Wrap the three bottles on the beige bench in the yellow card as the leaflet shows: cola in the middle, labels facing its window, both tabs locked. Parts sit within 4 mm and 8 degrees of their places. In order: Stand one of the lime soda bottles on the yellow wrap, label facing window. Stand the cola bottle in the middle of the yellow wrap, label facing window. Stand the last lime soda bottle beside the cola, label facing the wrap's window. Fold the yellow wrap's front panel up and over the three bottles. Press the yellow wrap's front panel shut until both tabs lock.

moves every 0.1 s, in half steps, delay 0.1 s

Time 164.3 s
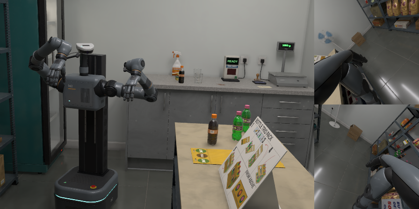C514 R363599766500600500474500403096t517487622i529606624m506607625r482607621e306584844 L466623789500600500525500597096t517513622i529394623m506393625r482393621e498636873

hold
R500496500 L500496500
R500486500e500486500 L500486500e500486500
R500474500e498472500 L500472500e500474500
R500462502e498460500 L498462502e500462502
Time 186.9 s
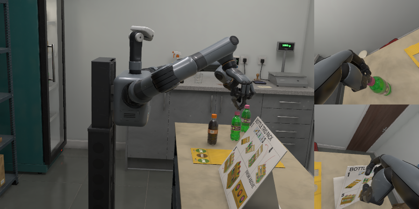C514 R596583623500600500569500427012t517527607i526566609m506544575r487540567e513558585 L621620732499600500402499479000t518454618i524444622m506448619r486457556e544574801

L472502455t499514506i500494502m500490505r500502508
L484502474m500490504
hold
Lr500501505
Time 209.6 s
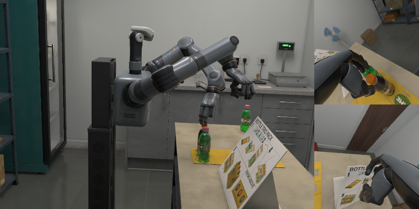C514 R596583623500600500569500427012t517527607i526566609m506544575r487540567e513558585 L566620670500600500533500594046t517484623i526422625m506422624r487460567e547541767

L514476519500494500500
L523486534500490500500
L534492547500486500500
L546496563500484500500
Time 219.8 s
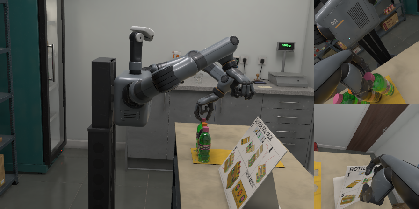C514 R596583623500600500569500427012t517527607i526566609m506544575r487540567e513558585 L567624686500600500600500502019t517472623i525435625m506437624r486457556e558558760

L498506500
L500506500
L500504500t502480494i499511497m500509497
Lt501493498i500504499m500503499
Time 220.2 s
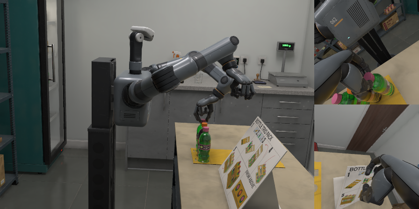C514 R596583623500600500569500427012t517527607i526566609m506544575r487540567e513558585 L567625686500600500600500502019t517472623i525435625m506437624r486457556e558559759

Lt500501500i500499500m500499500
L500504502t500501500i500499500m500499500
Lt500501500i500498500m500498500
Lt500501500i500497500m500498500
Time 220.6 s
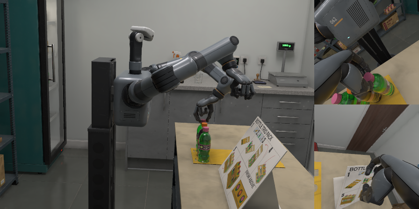C514 R596583623500600500569500427012t517527607i526566609m506544575r487540567e513558585 L567625686500600500600500502023t516474623i525434625m506435625r486457556e558559759

Lt500505500i501494500m500493500r500501502
Lt500508500i501493500m500492500r500501505
Lt501506500i500495500r500501505
Lt500502500i500498500r500501505
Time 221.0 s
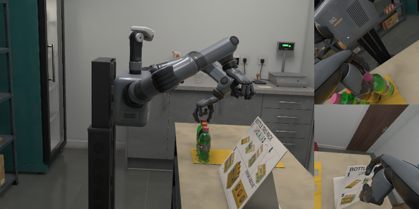C514 R596583623500600500569500427012t517527607i526566609m506544575r487540567e513558585 L567626686500600500600500502036t516480623i526427625m506428625r487458560e558559759

Lr500501505
Lr500501504
Lr500501503
hold
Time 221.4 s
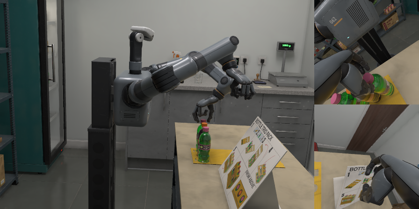C514 R596583623500600500569500427012t517527607i526566609m506544575r487540567e513558585 L567626686500600500600500502038t516481623i526426625m506426625r487460566e558559759

hold
R503500512500506500500 L500480500t500504500i500495500m500495500
R508502527502514498500 L500462502
R514506543502520496500 L498448518498492502500e485474527
R521510554503528494500 L495444536495482508500e481474550
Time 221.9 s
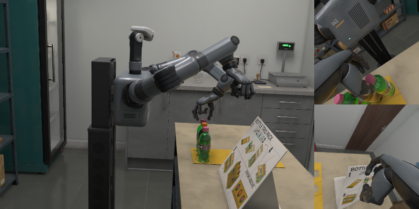C514 R597583625500600501565501424012t517527607i526566609m506544575r487540567e516558587 L567622686500600500600500501044t516483623i526423625m506423625r487460566e558558760

R529518559503532494500 L494452548493474511500t500506501i501495500m500495500
R535528559503534494500e555484553 L495466552493468513500
R541542552503534494500e549478559 L498474548495468514500t500504500
R546550544503534494500e547480561 L498478542497468516500
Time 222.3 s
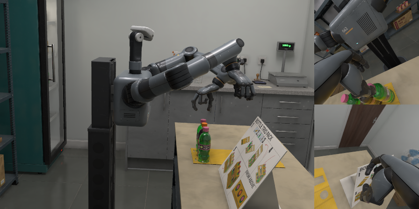C514 R603588637505600503546500411012t517527607i526566609m506544575r487540567e528556596 L565612695494600495598507519054t516489624i527418625m506418625r487460566e553554773

R549562535503532494500e547496557 L499480534497468516500
R552572527503530494500e549514553 L499480530496468518500
R552582519503528494500 L501482528496468518500
R553586513501524494500 L506482525496470518500
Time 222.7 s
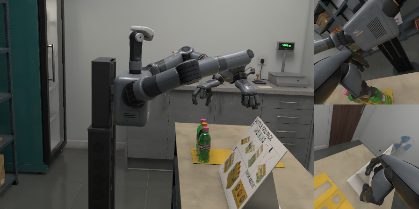C514 R614600645509600502523500403012t517527607i526566609m506544575r487540567e539555608 L565607703484598490589519542056t516490624i527417625m506417625r487460566e548555786

R548590506501520494500 L506484521496470520500
R544590500501516494500 L506484519498470520500
R541590496500514496500 L509484515498470520500
R539592496500512496500 L511484511498470520500
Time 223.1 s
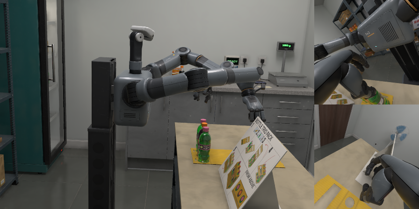C514 R625620647513599501507500400012t517527607i526566609m506544575r487540567e548564617 L566603707473595483573532560056t516490623i527417625m506417625r487460566e544557794

R537594493500510496500 L513488509498472520500
R533594491500508498500 L513490509498472522500
R529596491500506498500 L516490505498472522500
R525596490 L518490504500472522500
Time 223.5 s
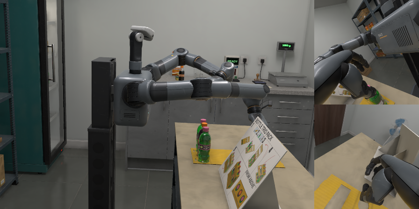C514 R633640645514599499499500400012t517527607i526566609m506544575r487540567e553576624 L568600709464590475553542574056t516490623i527417625m506417625r487460566e541559799

R519588490500502498500 L520492502500472524500
R515578491 L520494500498474524500
R509558495 L522494498498474522500
R504538496 L524496498500474524500e493502507
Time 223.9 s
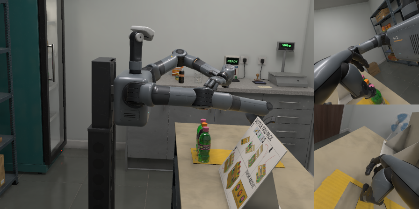C514 R638659643515599499496500400012t517527607i526566609m506544575r487540567e556587630 L572598709455582466529550582056t516490623i527417625m506417625r487460566e540561802

R502516498 L524498498500474524500e495504506
R500504500 L526500496498474524500e497508506
L529502495498474526500e500508504
L531504495500474526500
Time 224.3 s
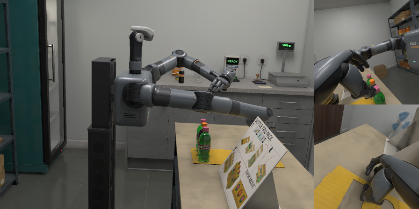C514 R638665643515599499496500400012t517527607i526566609m506544575r487540567e556590631 L578597708448573456503553585056t516490623i527417625m506417625r487460566e539562803

L533506493500476526500
L533508493498476526500
L535512493498476526500
L537512493498476526500
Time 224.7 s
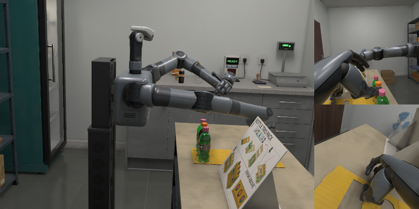C514 R638664643515599499497500400012t517527607i526566609m506544575r487540567e556590631 L585598707444562446477551583056t516490623i527417625m506417625r487460566e539564803

L537514493498476526500
L539516494497476528500
L539520492497476528500
L541522492497478528500
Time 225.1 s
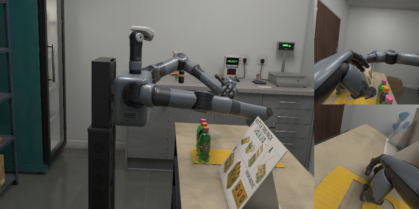C514 R638664643515599499497500400012t517527607i526566609m506544575r487540567e556590631 L593601705443550435453545576056t516490623i527417625m506417625r487460566e541567803

L541524494495478528500
L543526494495478528500
L543530494495478528500
L543530496497478528500e511516493
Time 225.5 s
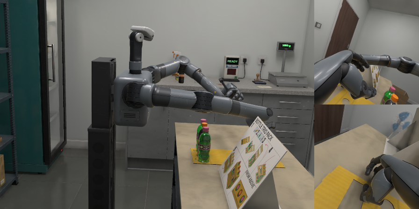C514 R638664643515599499497500400012t517527607i526566609m506544575r487540567e556590631 L602605703445536425433534565056t516490623i527417625m506417625r487460566e544571802

L543534496497478528500e511514491
L543536496495478528500e513516489
L545540496493478528500
L544542498493478528500
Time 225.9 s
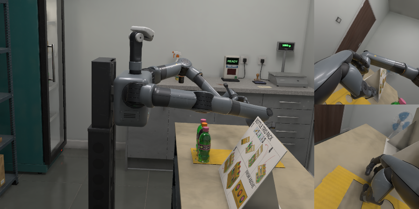C514 R638664643515599499497500400012t517527607i526566609m506544575r487540567e556590631 L611612701451523416417520553056t516490623i527417625m506417625r487460566e546575799

L544546498495478528500
L546548500495478528500
L544550500493478528500
L544552502493478528500
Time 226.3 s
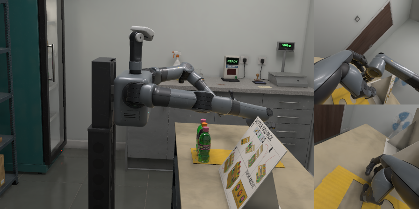C514 R638664643515599499497500400012t517527607i526566609m506544575r487540567e556590631 L622621701462510408408503538056t516490623i527417625m506417625r487460566e550581797

L540552502493480528500
L536546501494482524500
L526536502497486516500
L516522501497492510500
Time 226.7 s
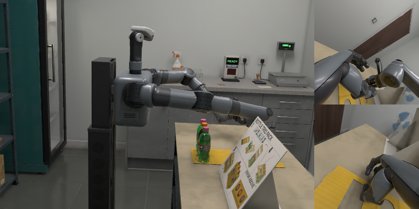C514 R638664643515599499497500400012t517527607i526566609m506544575r487540567e556590631 L631632701475499403404486525056t516490623i527417625m506417625r487460566e552589793

L506508501497496506500
L500502500500498502500
L500500500
hold
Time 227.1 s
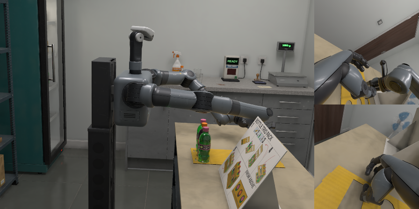C514 R638664643515599499497500400012t517527607i526566609m506544575r487540567e556590631 L633635701479496402404482521056t516490623i527417625m506417625r487460566e553591793

hold
R500506498
R500512498
R500520498502500498500
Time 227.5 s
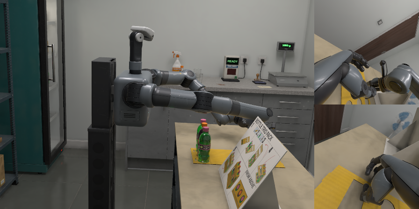C514 R638665642515599499496500400012t517527607i526566609m506544575r487540567e556590631 L633635701479497402404482521056t516490623i527417625m506417625r487460566e553591793

R502522498
R500520498500500500500
R500516500t500502500i500497500
Rt500504501i500496501
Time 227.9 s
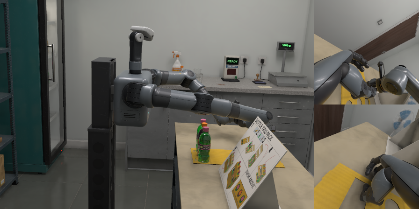C514 R639668642516599500497500400012t517527607i526566608m506544575r487540567e556592632 L633635701479497402404482521056t516490623i527417625m506417625r487460566e553591793

R498510498i500496501
R500508498i500496501
R500508498i500495500
R500506498t500502500i500495500
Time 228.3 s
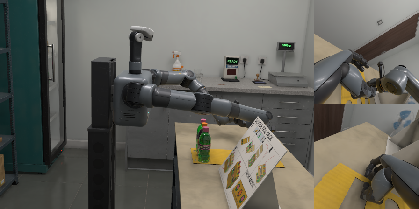C514 R639668642516599500497500400006t517530607i525560609m506544575r487540567e556592632 L633635701479497402404482521056t516490623i527417625m506417625r487460566e553591793

R498504498t500503500i500495500
Ri500501500
Rt499500500i500499499m500500499
Rt500502499i500496498m500500498r500500498
Rt500504498i499493497m500500497r500500497
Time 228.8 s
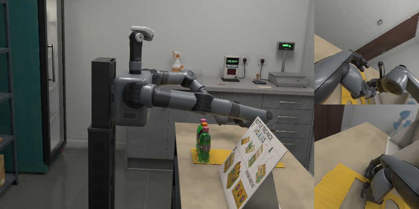C514 R639668642516599500497500400003t518531607i525558609m506544575r487540567e556592632 L633635701479497402404482521056t516490623i527417625m506417625r487460566e553591793

R500502500t500506498m500500497r500500497
Rt500507498i499493497m500500497r500500497
Rm500500497r500500497
Rm500500497r500500497
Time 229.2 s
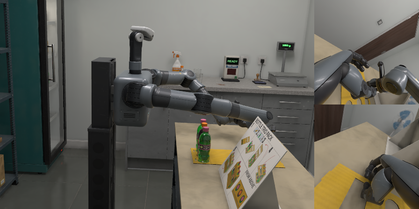C514 R639668642516599500496500400003t518531607i525557609m506544571r487540563e556592632 L633635701479497402404482521056t516490623i527417625m506417625r487460566e553591793

Rm500500497r500500497
hold
Rm500500497r500501497
R498498502500500498500
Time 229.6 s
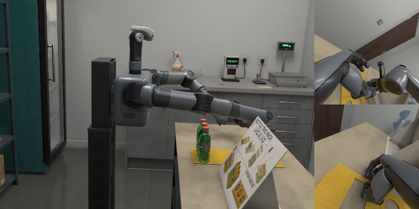C514 R639668642516599500496500400003t518531607i525557609m506544568r487540560e556592632 L633635701479497402404482521056t516490623i527417625m506417625r487460566e553591793

R498492502501500494500m500500497r500501498
R496480500499498488500
R494468499499498484500
R492460499500500478500m500501499r500501499
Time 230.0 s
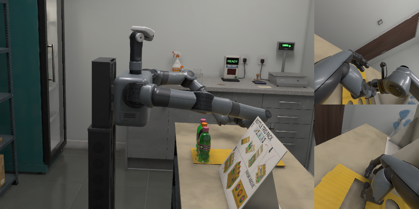C514 R639665642522597499496500400003t518531607i525557610m506544564r487542557e556590629 L634635701479497402404482521056t516490623i527417625m506417625r487460566e553591793

R490456501500500474500
R488452501499500472500
R484448501499500472500
R480450500501500472500
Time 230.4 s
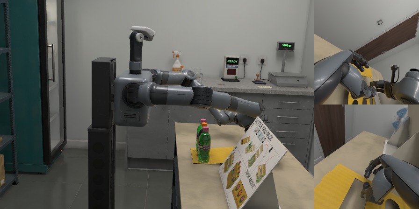C514 R638656642541591498496500400003t518531608i525557610m506545564r486543556e553582620 L634635701479497402404482521056t516490623i527417625m506417625r487460566e553591793

R480450502501498472500
R478448502499500472500
R476446500498500474500
R474450500498500476500
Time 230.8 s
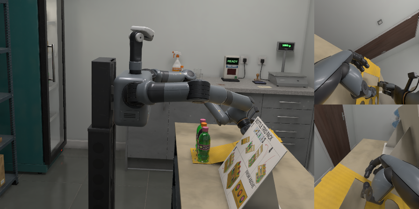C514 R634644642560580498496501400003t518531608i525557610m506545564r486543556e549575613 L634635701479497402404482521056t516490623i527417625m506417625r487460566e553591793

R474458500500500478500
R480468500499500484500
R486480501499500492500
R494490501498500496500
